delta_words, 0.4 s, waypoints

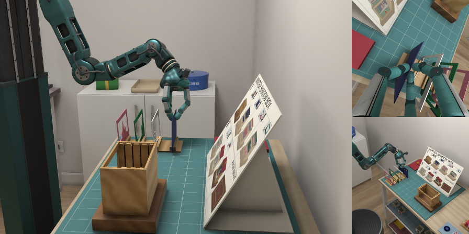R -13 383 1278, -4 87 -50, -100 0 9, 9, tips 0 -11 153, 12 7 153, -12 7 153. Camera 503, 0 29 96, 100 1 0

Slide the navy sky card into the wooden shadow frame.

R right 1 up 1 tipaway 0 close 7t500501500i499499499m507496500
